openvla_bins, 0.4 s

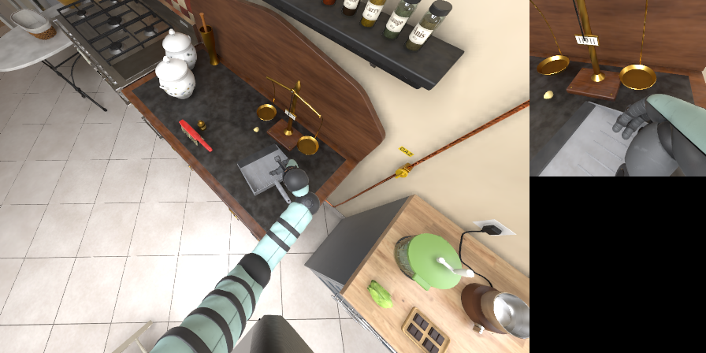R 57 -34 783, -55 10 83, 70 -49 53, 62, tips 15 8 124, 24 85 126, 5 85 125, -14 86 122, -36 86 109. Base. Camera 866, 0 -36 -93

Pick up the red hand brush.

128 126 126 126 125 127 166 128 128 128 128 128 128 128 128 128 128 128 128 128 128 128 128 128 128
